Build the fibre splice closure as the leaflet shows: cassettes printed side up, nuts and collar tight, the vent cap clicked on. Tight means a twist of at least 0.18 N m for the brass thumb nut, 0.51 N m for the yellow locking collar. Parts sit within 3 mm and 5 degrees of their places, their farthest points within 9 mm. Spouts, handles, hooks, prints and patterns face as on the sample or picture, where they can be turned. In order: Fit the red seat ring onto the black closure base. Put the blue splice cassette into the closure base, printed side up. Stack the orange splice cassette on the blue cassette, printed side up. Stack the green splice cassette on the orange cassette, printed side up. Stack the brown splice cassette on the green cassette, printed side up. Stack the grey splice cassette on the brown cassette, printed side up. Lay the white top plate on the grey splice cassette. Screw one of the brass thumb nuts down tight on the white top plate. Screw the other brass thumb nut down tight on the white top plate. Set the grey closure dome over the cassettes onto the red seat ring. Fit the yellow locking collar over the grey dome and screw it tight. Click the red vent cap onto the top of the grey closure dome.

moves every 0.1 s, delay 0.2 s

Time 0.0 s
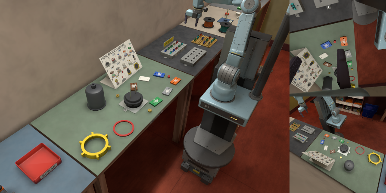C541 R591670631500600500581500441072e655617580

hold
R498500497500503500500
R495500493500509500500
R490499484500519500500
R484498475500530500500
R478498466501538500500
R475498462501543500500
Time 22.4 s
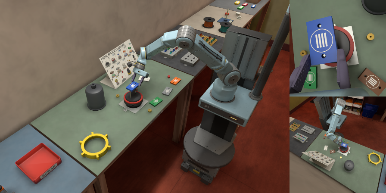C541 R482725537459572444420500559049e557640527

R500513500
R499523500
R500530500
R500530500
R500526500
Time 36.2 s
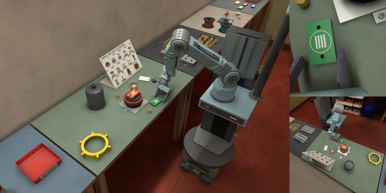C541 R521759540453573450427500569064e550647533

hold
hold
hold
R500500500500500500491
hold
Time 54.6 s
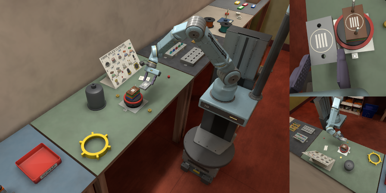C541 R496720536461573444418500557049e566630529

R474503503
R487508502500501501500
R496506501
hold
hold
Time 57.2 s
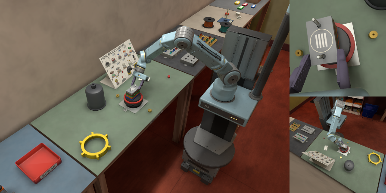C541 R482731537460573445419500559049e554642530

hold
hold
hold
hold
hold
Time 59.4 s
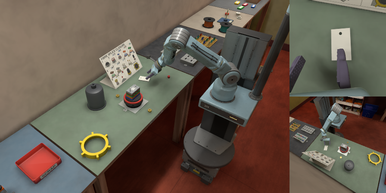C541 R508747598431571514521501598064e549650539

R501501502500502500500
hold
hold
R499506500500499500500
R499512501
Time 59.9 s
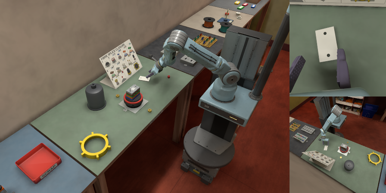C541 R510749601433571519528500596064e548651538

R499520501500499500500
R500523501
R499520499
R499511497500500500480
R499504496
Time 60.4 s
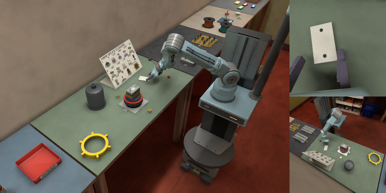C541 R510758601432571519527500596064e543659540

R500501498
hold
R500500500500499500491
hold
hold
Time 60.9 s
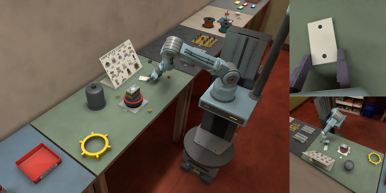C541 R509759600432571519527500596049e542660539

hold
hold
R500494499
R498487496500499500500
R494477487500494500500
R490470478500490500500
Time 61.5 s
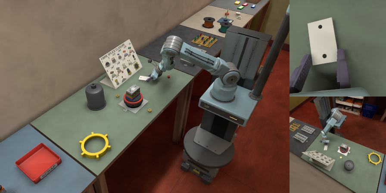C541 R509757599432571518525500597048e544658539

R486466470500486500500
R483466464500483500500
R482467462500482500500
R482468461500482500500
R483469461500482500500
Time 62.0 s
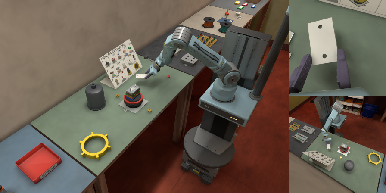C541 R502741585430571502502500600048e552645534

R483470460499482500500
R483471461499482500500
R483472462500482500500
R483474462500482500500
R484476464499482500500
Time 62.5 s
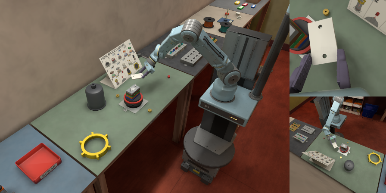C541 R493725564433571478469500595048e563633531

R485480466499482500500
R487484468500482500500
R488491471500482500500
R490497474500482500500
R493506480499483500500
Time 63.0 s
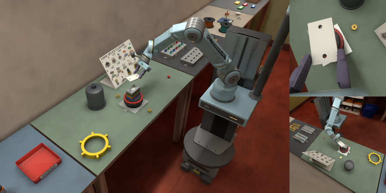C541 R485714545444571457439500579048e567630529

R495513486499486500500
R497515493500490500500
R499513496500493501500
R501507499
hold
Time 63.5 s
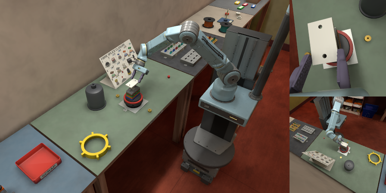C541 R482718537457571444421500561048e561635531

hold
hold
R499503501
R499506501500501500500
R500508500
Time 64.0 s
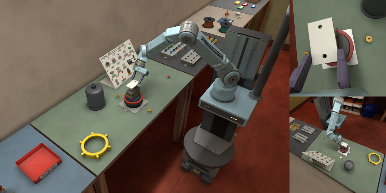C541 R482720537458571444420500560048e560636532

R501508499
R500507500
R499506501
R500504501
hold
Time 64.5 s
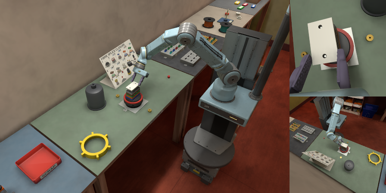C541 R482724537457571444420500560048e558638532

hold
hold
R500503500
R500506499
R500508499
R500507500
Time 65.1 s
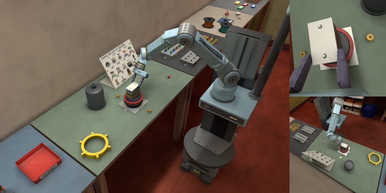C541 R482725537457571444420500560048e558638532

hold
hold
hold
R500500500500500500516
hold
hold
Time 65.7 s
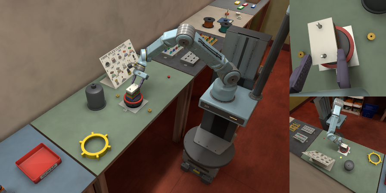C541 R482727537457571444420500560048e556640532

hold
hold
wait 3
R502498504
R503495510500498500500
R504493517502489498500
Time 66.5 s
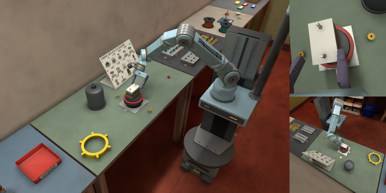C541 R482727537457571444420500560065e556640532

R503496521505477497500
R498503520508467497500
R493509517509461497500
R490512515510458498500
R489513515511458500500
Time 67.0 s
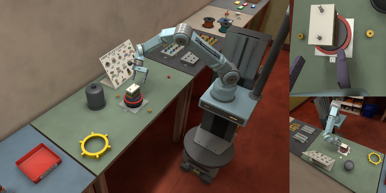C541 R483726546478576439406499533065e553644541

R488514513511457502473
R487515510511454503500
R486515507511452506500
R485515503510452508500
R485515499508451509500
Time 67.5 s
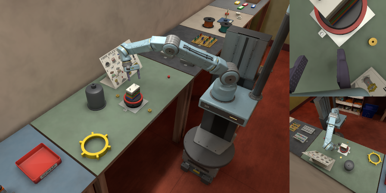C541 R476734553525588460415500447047e538672550

R485515496506451511500
R485514493504452512500
R484513490502452512500
R483513487500451513500
R483513484498451513500
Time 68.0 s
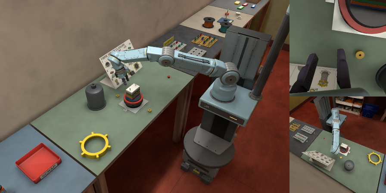C541 R469741552527596494481499402038e535681544

R485512482496453512500
R486512482494456510500
R489510484494464508500
R492507488496476506500
R495503493497486504500
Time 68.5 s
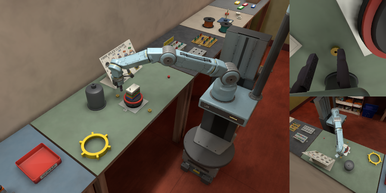C541 R460749544505600503569499427038e536675540

R498500497
hold
hold
hold
R500506500
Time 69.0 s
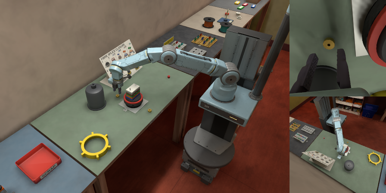C541 R458750541500600500581500441038e536675541

R500512500
R500519500
R499522501
R498518501
R497511502500500500462
hold
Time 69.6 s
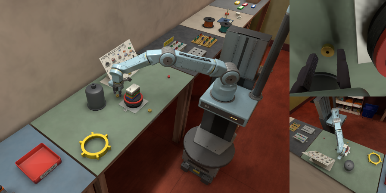C541 R458757541500600500581500441038e535679541

R499501501
R499500501
hold
R500500500
hold
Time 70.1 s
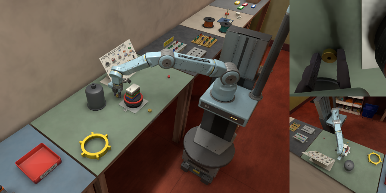C541 R457760542500600500581500441026e534682541

hold
hold
R500494500500496500500
R500486500500492500500
R501474499500484500500
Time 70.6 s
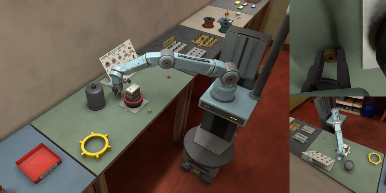C541 R457760542500600500581500441024e534682541

R503463498500476500500
R507455495500470500500
R510451493500465500500
R515454490500463499500
R519458487500462499500
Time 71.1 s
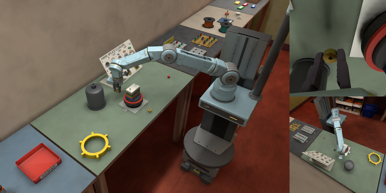C541 R459745541500600500596500473024e537672542

R523462483500461500500
R526466481500460500500
R526472480500461500500
R525478481499462499500
R521487485499465499500
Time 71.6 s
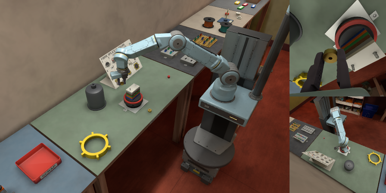C541 R470723533500600500590500543024e548651542

R516495489500468500500
R509502492500477500500
R504506496500486499500
R501505500500494499500
R500502501500498500500
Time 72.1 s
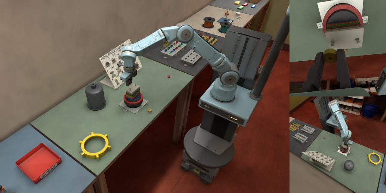C541 R480717525500600500547500588024e555641544

R500500500
hold
hold
R500501500
R500503500
R500505500
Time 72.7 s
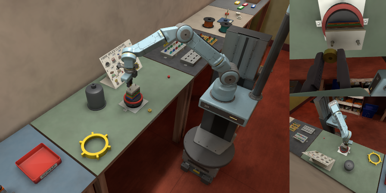C541 R480718525500600500544500590024e555641544

R500505500
R500505500
R501505500
R500505500
R500505500
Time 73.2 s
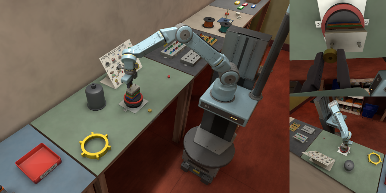C541 R480721525500600500544500590024e554642544

R500506500
R500505500
R500505500
R500505500
R500506500
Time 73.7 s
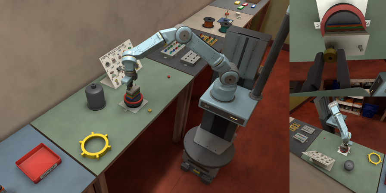C541 R480723525500600500544500590024e554643544

R500505500
R500504500
R500505500
R500505500
R500506500
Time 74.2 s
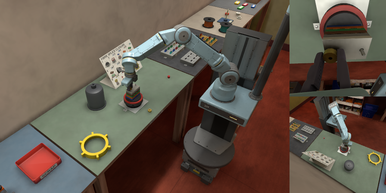C541 R480726525500600500544500590024e553644544

R500500500
hold
hold
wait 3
R501500499500512500500
R502500498500525500500
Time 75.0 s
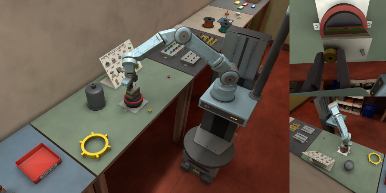C541 R480726525500600500544500590024e553644544

R502500497500538500500
R503500496500548500500
R502500495500553500500
R501500494500555500500
R500500494501556500500
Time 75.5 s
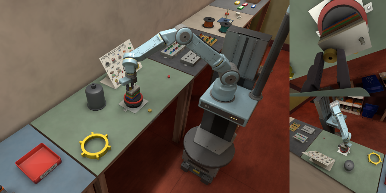C541 R482726524500600500589500546024e554642538

R498500494501556500500
R497500494500556500500
R496500495501556500500
R495500496501556500500
R494500496500555500500
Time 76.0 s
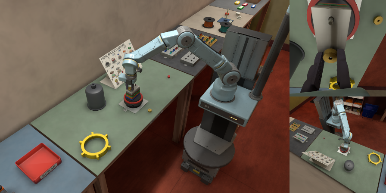C541 R482726521500600499590500456024e555642530

R494500498500555500500
R493500499501556500500
R493500500501556500500
R493500501501556500500
R494500503501556500500
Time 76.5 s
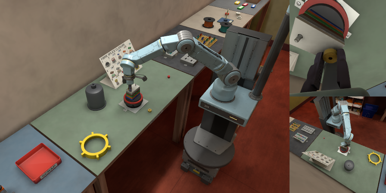C541 R479726519500600499496500400024e554645519

R494500504501555500500
R495500505501556500500
R496500505501556500500
R498500506501556500500
R499500506501556500500
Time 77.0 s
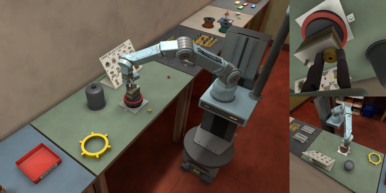C541 R476726521500600499412500453024e552650511

R501500506501556500500
R502500506501556500500
R503500505501556500500
R504500504501556500500
R505500503501555500500
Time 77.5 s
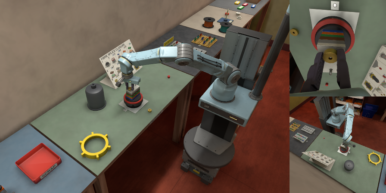C541 R476726524500600500410500544024e552654505

R506500502501556500500
R506500501501556500500
R506500500501555501500
R505500499501545501500
R503500498501533500500
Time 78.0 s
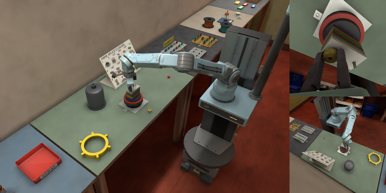C541 R479726526501600500494500600024e552660496

R502500498501518500500
hold
R500500499
hold
R500500499500500500511
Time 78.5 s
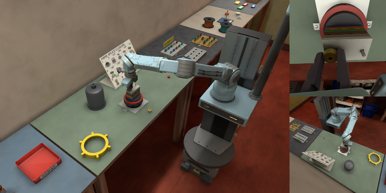C541 R480727525500600500544500590024e553665491

R501500500
R501500502500498500500
R500500503500488500500
R498501504500477500500
R495500503500463500500
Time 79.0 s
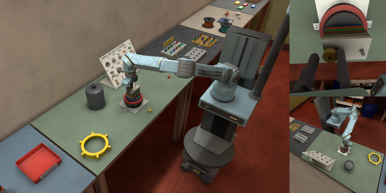C541 R480726526500600500542500591035e553664491

R493500501500450500500
R492500500500445499500
R492500498500444499500
R492500496500444500500
R494500495500444500500
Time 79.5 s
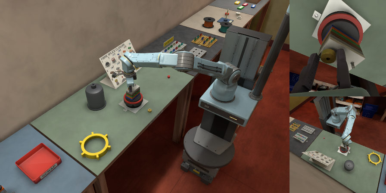C541 R478727527500600500473500596035e552659498

R495499494500444500500e499493513
R496500493499445500500e499494512
R498500492499445500500
R500500493500444500500
R502500492500444500500
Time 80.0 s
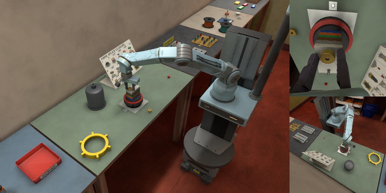C541 R475727524500600500403500524035e551654507

R503500492500444500500
R504500494500445499500
R506500494500444499500
R507500496500445500500
R508499497500445500500
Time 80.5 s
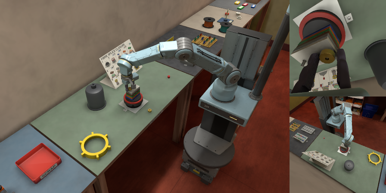C541 R476727519500600500438500421035e552648515

R508500499500444500500
R508500501500444500500
R508500503500445500500
R507500504499444500500
R506500505499444500500
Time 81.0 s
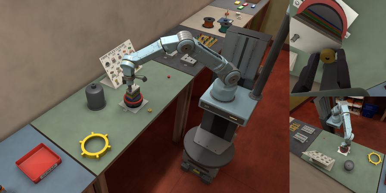C541 R480727519500600500537500407035e555643524

R505500506500445500500
R504499507500444500500
R502500508500444500500
R500501509500445500500
R499501508500447500500
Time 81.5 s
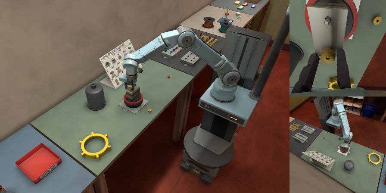C541 R483726521500600500597500476035e555641532

R497500507500447499500
R496499507500447499500
R495500504499455500500
R495501502499465500465
R496500499500479500500
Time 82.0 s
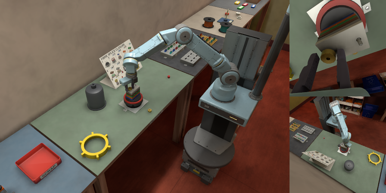C541 R482726525501600501572499570035e554642542

R498500498500492500500
R499500498
hold
hold
hold
